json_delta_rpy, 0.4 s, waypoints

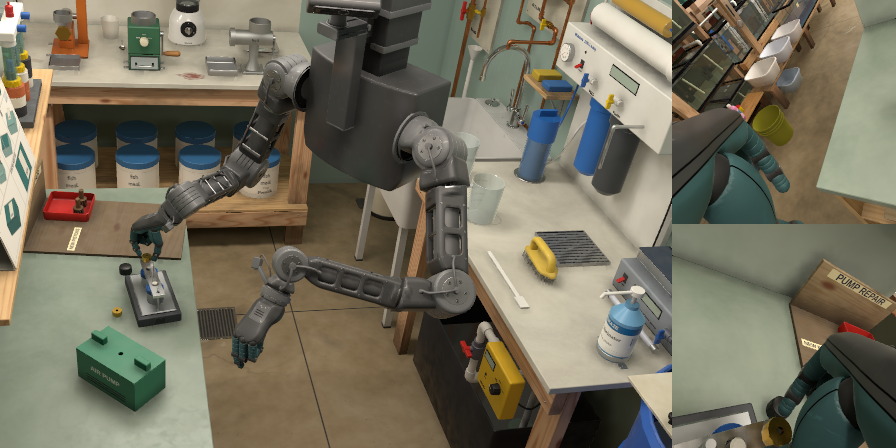R 439 -314 111, 0 -1 -100, 37 -93 1, 16, tips 15 24 124, 15 69 125, 6 42 71, -10 40 65. L 553 202 188, 1 1 -100, -98 -18 -1, 16, tips 15 -25 124, 15 -69 126, 7 -43 74, -10 -40 66. Base. Camera 1422 1078 1342, -66 -52 -54, -68 73 12

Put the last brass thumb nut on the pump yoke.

{"right": {"position": {"x": 37.8, "y": 14.5, "z": 21.8}, "rotation": {"roll": 0.0, "pitch": -0.1, "yaw": 24.8}, "thumb": {"thumb_x": -0.5, "thumb_y": -0.3, "thumb_z": 0.0}, "middle": {"middle_x": 0.0, "middle_y": 1.4, "middle_z": 2.7}, "ring": {"ring_x": 0.2, "ring_y": 0.0, "ring_z": 1.1}}, "left": {"position": {"x": 0.3, "y": -0.2, "z": 0.3}, "thumb": {"thumb_x": 0.0, "thumb_y": -0.1, "thumb_z": 0.0}, "index": {"index_x": -0.1, "index_y": -0.2, "index_z": 0.1}, "middle": {"middle_x": -0.9, "middle_y": 0.2, "middle_z": 0.0}, "ring": {"ring_x": 0.0, "ring_y": 0.0, "ring_z": 0.1}}, "base": {"forward": 0.0, "left": -0.1, "turn_left": 0.0}}
